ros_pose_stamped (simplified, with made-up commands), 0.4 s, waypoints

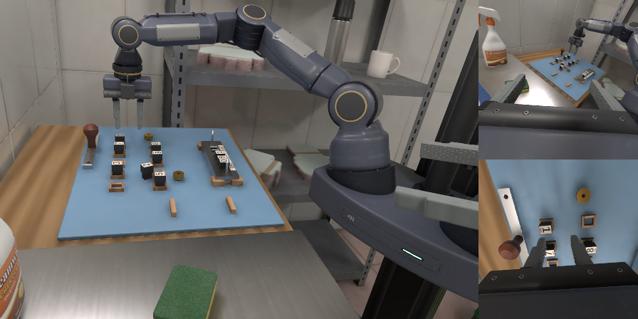R 445 -599 81, 0 1 -100, -90 43 1, 42. L 419 96 262, 23 -96 -18, -96 -25 15, 110. Base. Camera 813 219 416, -62 -66 -42, -76 64 12
right_pose: {position: {x: 0.4450, y: -0.5986, z: 0.0814}, orientation: {x: -0.536, y: 0.844, z: 0.004, w: 0.001}}
right_gripper: {position: 0.0418}
left_pose: {position: {x: 0.4189, y: 0.0964, z: 0.2620}, orientation: {x: 0.637, y: -0.430, z: 0.470, w: 0.434}}
left_gripper: {position: 0.1100}
base: {forward: 0.0000, left: 0.0000, turn_left: 0.000}

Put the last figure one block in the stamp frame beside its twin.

right_pose: {position: {x: 0.4610, y: -0.6181, z: 0.0703}, orientation: {x: -0.536, y: 0.844, z: -0.002, w: 0.001}}
left_pose: {position: {x: 0.4189, y: 0.0962, z: 0.2619}, orientation: {x: 0.636, y: -0.430, z: 0.471, w: 0.434}}
base: {forward: -0.0001, left: 0.0001, turn_left: 0.000}
